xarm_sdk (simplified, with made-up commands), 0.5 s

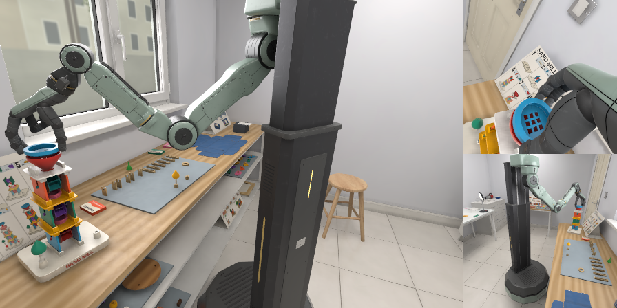R 207 682 357, -2 0 -100, 39 92 -1, 74, tips 20 6 149, 31 100 150, 8 99 150, -13 51 68. Base. Camera -619 632 595, 76 -55 -35, -57 -82 4
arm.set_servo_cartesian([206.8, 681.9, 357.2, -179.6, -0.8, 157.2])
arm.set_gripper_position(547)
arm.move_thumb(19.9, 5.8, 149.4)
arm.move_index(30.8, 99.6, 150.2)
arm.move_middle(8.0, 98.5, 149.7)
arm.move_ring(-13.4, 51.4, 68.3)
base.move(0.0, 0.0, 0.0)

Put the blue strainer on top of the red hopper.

arm.set_servo_cartesian([207.8, 682.8, 346.6, -179.6, -0.8, 157.2])
arm.set_gripper_position(437)
arm.move_thumb(20.3, 13.0, 149.8)
arm.move_index(30.4, 96.2, 150.1)
arm.move_middle(8.0, 95.0, 149.1)
arm.move_ring(-13.3, 51.0, 68.2)
base.move(0.3, -0.1, 0.0)
